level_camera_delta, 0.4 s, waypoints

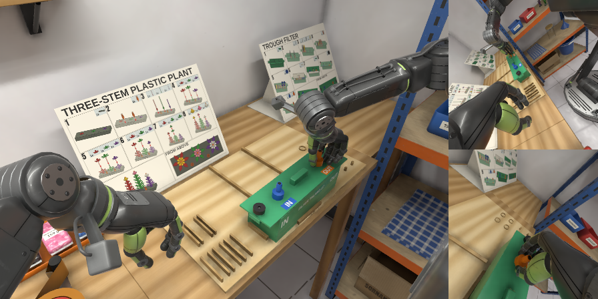R 246 502 634, 0 100 1, 70 -1 71, 19, tips 15 29 124, 22 64 125, 4 63 125, -13 59 122, -28 61 109. L -103 412 285, 1 100 0, -73 0 -68, 20, tips 15 -30 124, 24 -64 126, 6 -65 126, -10 -40 66, -21 -39 60. Base. Camera 614, 0 60 80, 100 0 0

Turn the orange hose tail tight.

R500499500500503500485t503516495i499489496m500496498r500500500l500500500 L501501499500500500499t500500500i500501500m500500500r500500500l500500500 B500500500
